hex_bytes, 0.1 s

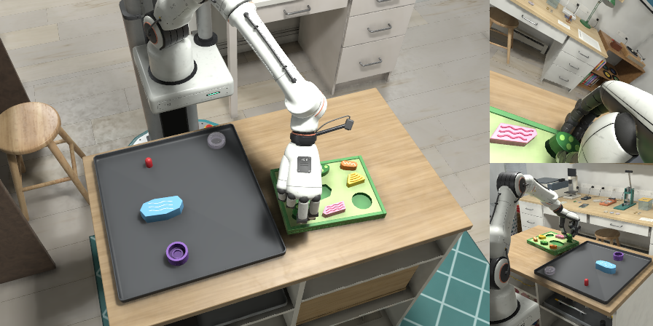R 164 1107 719, 0 100 0, -6 0 -100, 25, tips 21 41 176, 34 88 178, 9 89 177, -15 61 79, -31 60 72. Base. Camera 2040, 0 79 62, 100 0 0

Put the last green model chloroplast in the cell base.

8017FF83B8078097F1EBE800800800800800800800800800800800800800800800800800800
